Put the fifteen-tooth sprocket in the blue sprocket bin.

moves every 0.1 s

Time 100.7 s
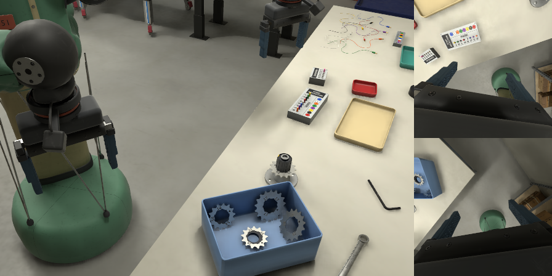C540 R446614363500600500412500453110e322577384 L549622490500600500412500453110e525552614

R498498501 L498498501500500500474
L497499506
L495501513
L493503522
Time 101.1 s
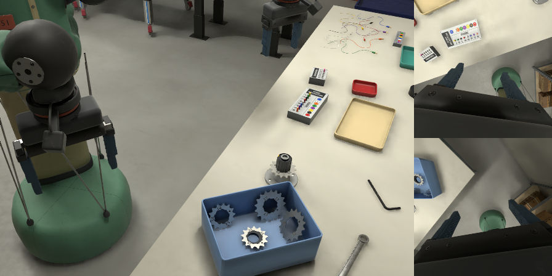C540 R446614363500600500412500453110e322577384 L548623493500600500412500453084e525555617

L491504529
L490505532e504546525
L491504526e506551518
L494504518e506545509
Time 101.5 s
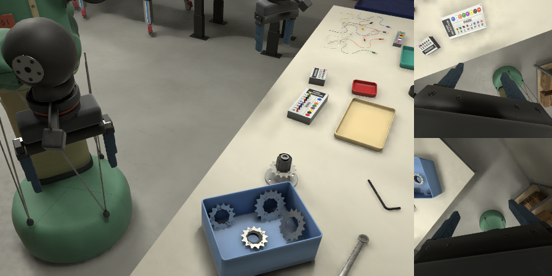C540 R446613364500600500412500453110e322577384 L545625503500600499412500453084e526575628

R499500499 L495503516e506553505
L493503516e507563500
Re509505501 L493503515501500500500e504564496
L493502515e502561492
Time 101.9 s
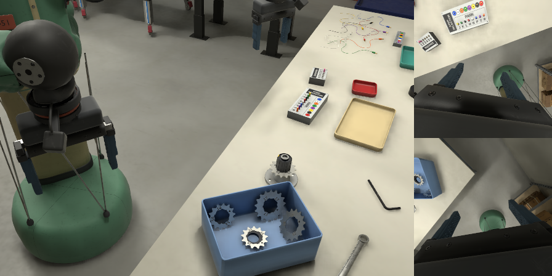C540 R446614363500600500412500453110e322578384 L544626508500600500412500453084e528603628

L493506516e499556492
L494502513e498529495
R498498501 L493503514e496521501
L490506517e493518509
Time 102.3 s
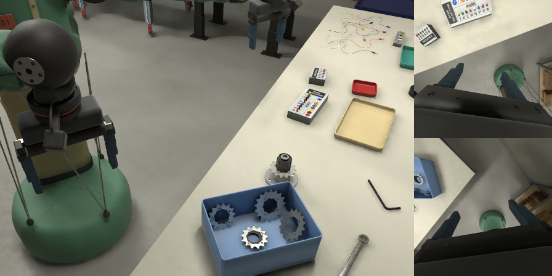C540 R446614364500600500412500453110e322578384 L542629513500600500412500453084e527625627

L489508520e491513515
L488510521500500500500e490506518
L487513513500501500500e493497516
L486515503e497486514
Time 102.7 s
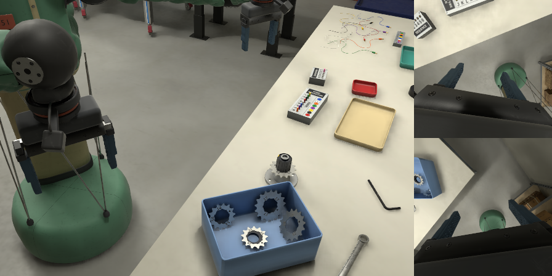C540 R446613364500600500412500453110e322578384 L537634519500600500411500454084e522631633

L488514487501503500500e506464506
L492512473500504500500e513443496
L496507465500504500500e517427488
L499505464
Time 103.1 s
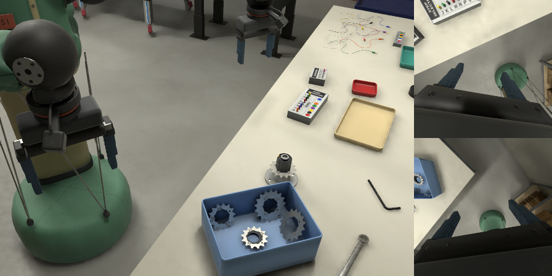C540 R446614363500600500412500453110e322578384 L535640508500600501409500458084e526614633

L501502464500502500500
L501501463499503500500e510409466
L502499461499503500500e507415458
L503500457499503500500e506425448
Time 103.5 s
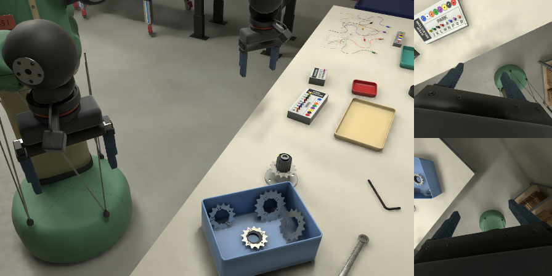C540 R446614364500600500412500453110e322578384 L536641493500600501408500461084e530580621

R499498501 L505499450499503500500e505432437
L505500445499503500500
L505499442499504500500
L506498442499504499500
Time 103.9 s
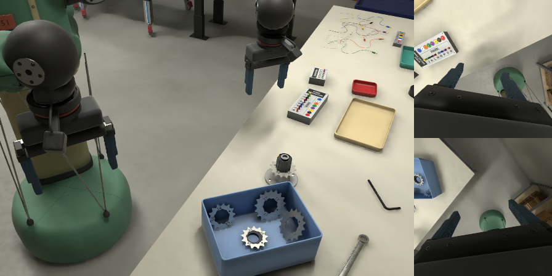C540 R446614363500600500412500453110e322578384 L538642470500600501406500466084e531556596

L506499441499504499500
R498498501 L506500442499504500500
L506500443499504500500
L506501443498504500500
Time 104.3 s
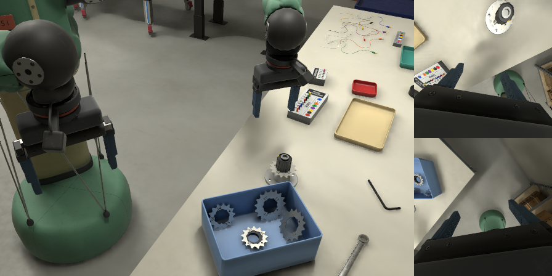C540 R446614363500600500412500453110e322578384 L541643446500600501404500471084e529547570

L506503444499504500500
L506505447499504499500
L505506454499503499500
L503506466
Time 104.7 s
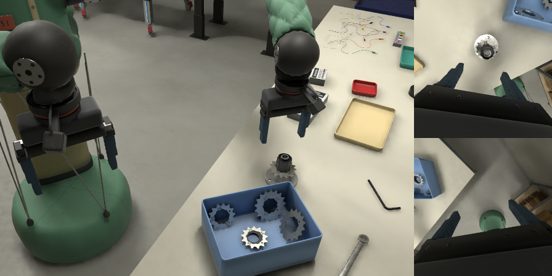C540 R446614363500600500412500453110e322577384 L544646426500600501403500476084e527547547

L502504477
L502502487
L500499494
hold
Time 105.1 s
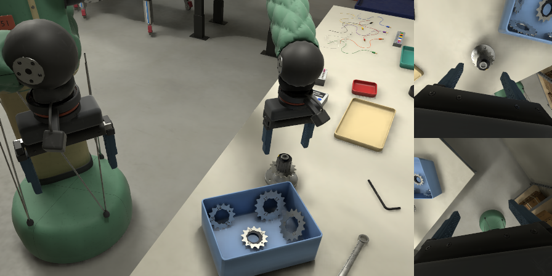C540 R446614364500600500412500453110e322577384 L544648421500600500403500476084e526549540

hold
hold
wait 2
L499497502
L499496502
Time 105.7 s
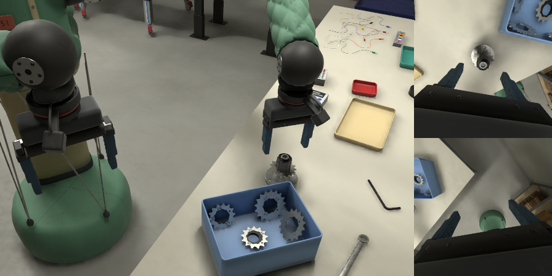C540 R446614363500600500412500453110e322577384 L544648421500600500403500476084e526549540

hold
hold
L498498501
hold
hold
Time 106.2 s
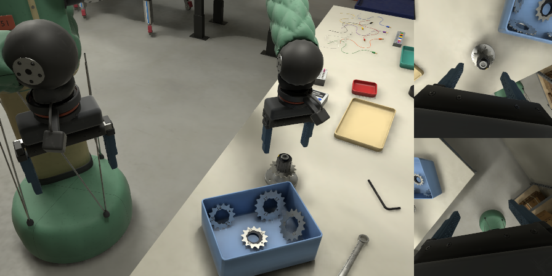C540 R446614363500600500412500453110e322577384 L544648421500600500403500476084e526549540

R498500501 L499497501e501511490
R498503501 Le500511491
R499506500e509511501 Le499513491
R499509500e509513501 Le498513490
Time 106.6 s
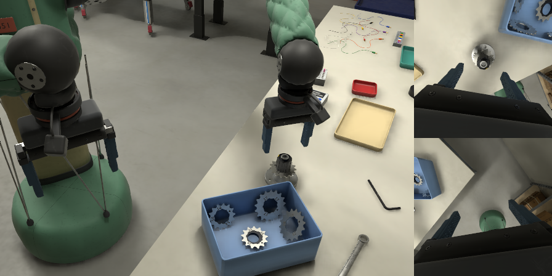C540 R446616363500600500412500453110e322579384 L544647421500600500403500476084e526550541

R498511500e509516501 Le498514491
R498513501e508519501 Le498515491
R498515501e509521501 Le498516491
R499517501e509523501 L499497501e497518492
